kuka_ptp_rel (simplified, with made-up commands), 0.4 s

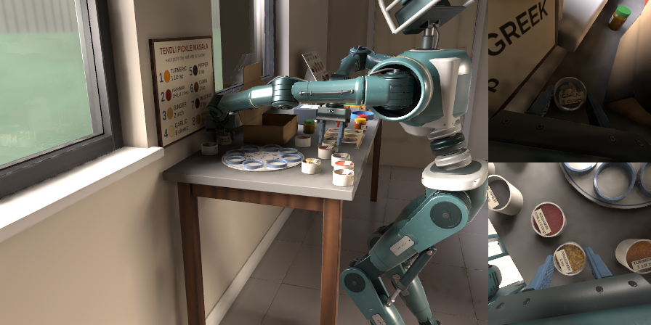R joints 100 13 -102 116 -89 63 12, 313 68 38, -1 26 -96, 100 1 0, 58. L joints 89 23 -113 35 -29 51 -68, 712 177 31, 37 -60 -71, -85 -53 0, 57. Torso joints 320. Base. Camera -307 1446 431, 56 -77 -30, -81 -58 -3

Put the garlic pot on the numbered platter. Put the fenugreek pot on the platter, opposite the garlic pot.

R: PTP_REL {A1 0.66, A2 0.11, A3 0.83, A4 0.14, A5 0.97, A6 0.63, A7 -0.10}
R: GRIP(51.8)
L: PTP_REL {A1 1.56, A2 2.43, A3 -0.53, A4 4.03, A5 -0.56, A6 -0.96, A7 1.12}
L: GRIP(51.1)
